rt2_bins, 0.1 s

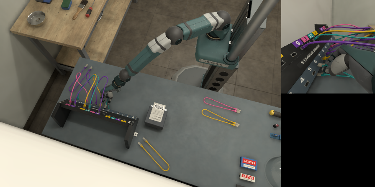R 616 616 916, -7 66 -75, 100 4 -6, 2, tips 15 35 124, 16 59 125, 6 45 64. Base. Camera 220 932 2090, 16 -35 -93, -95 -30 -5

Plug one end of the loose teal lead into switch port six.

0 128 128 127 128 124 130 255 128 128 128 128 128 128 128 128 128 128 128 128
